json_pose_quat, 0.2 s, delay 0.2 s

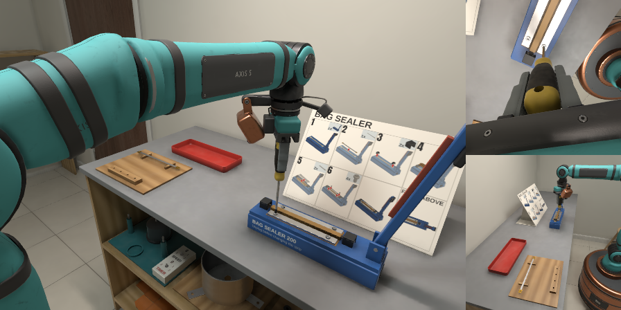R 570 -174 219, 1 -1 -100, -92 -38 -1, 31. Base. Camera -42 -281 518, 85 32 -42, 36 -93 2
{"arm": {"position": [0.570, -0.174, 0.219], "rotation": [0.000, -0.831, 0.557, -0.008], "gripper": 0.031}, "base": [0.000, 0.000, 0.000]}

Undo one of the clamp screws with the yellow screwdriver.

{"arm": {"position": [0.570, -0.174, 0.223], "rotation": [0.004, -0.963, 0.271, -0.004], "gripper": 0.000}}
